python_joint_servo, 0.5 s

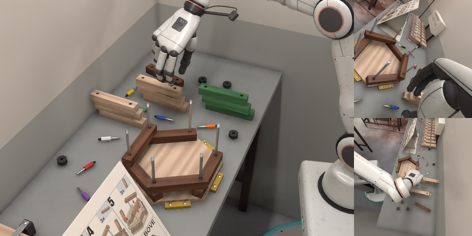R joints 37 20 83 11 93 -135, 594 -226 183, 12 -6 -99, 51 86 1, 45, tips 21 33 177, 34 99 178, 9 100 178, -14 57 94, -30 55 84. Torso joints 404. Base. Camera 424 879 969, 11 -75 -65, -99 -15 0
arm.servo_j([0.638, 0.341, 1.449, 0.201, 1.620, -2.349])
arm.gripper.move(0.045)
arm.move_thumb(0.021, 0.033, 0.177)
arm.move_index(0.034, 0.099, 0.178)
arm.move_middle(0.009, 0.100, 0.178)
arm.move_ring(-0.014, 0.057, 0.094)
arm.move_little(-0.030, 0.055, 0.084)
torso.move(0.404)
base.move(0.000, 0.000, 0.000)

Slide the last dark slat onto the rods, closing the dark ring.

arm.servo_j([0.769, 0.726, 1.007, 0.123, 1.749, -2.461])
arm.move_thumb(0.021, 0.032, 0.177)
arm.move_middle(0.009, 0.099, 0.178)
arm.move_little(-0.030, 0.056, 0.084)
